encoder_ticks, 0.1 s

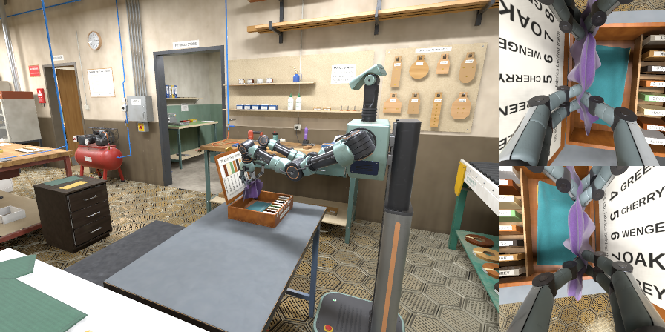R joints 52 -8 62 13 -104 9, 672 -93 978, 13 31 -94, 99 0 13, 0, tips 0 -5 146, 12 8 148, -12 7 148. L joints 56 -17 53 6 -99 13, 673 13 977, 12 -29 -95, -99 1 -13, 0, tips 0 5 143, 12 -7 145, -12 -6 145. Torso joints 724. Base. Camera 14 1407 1458, 41 -88 -24, -91 -42 0
2639,1954,2749,2191,867,2153,0,0,-5,146,12,8,148,-12,7,148,2683,1856,2647,2112,926,2194,0,0,5,143,12,-7,145,-12,-6,145,724,0,0,2048

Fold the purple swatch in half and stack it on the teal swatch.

2630,1950,2743,2187,883,2149,0,0,11,138,12,-5,142,-12,-6,142,2667,1858,2655,2109,941,2186,0,0,-2,140,12,0,142,-12,0,142,724,0,0,2048
